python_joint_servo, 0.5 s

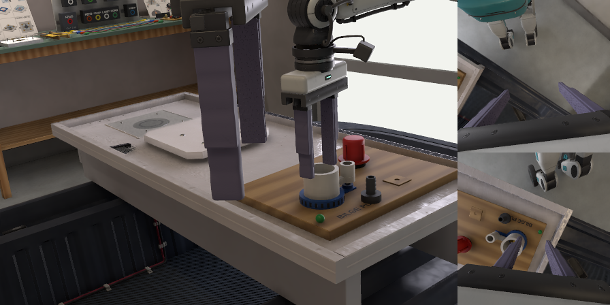R joints -32 114 36 115 -71 84 -113, 386 -355 898, 0 -1 -100, 49 87 -1, 61. L joints 140 24 -111 85 -46 97 -125, 425 117 1083, 0 0 -100, 0 100 0, 128. Torso joints 251. Base. Camera 332 596 1250, 20 -93 -32, -98 -18 -9
right.servo_j([-0.554, 1.996, 0.633, 2.001, -1.236, 1.460, -1.973])
right.gripper.move(0.061)
left.servo_j([2.442, 0.420, -1.942, 1.482, -0.801, 1.690, -2.184])
left.gripper.move(0.128)
torso.move(0.251)
base.move(0.000, 0.000, 0.000)

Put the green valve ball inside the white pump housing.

right.servo_j([-0.674, 2.051, 0.578, 2.059, -1.302, 1.270, -1.720])
right.gripper.move(0.036)
left.servo_j([2.441, 0.421, -1.942, 1.483, -0.802, 1.689, -2.184])
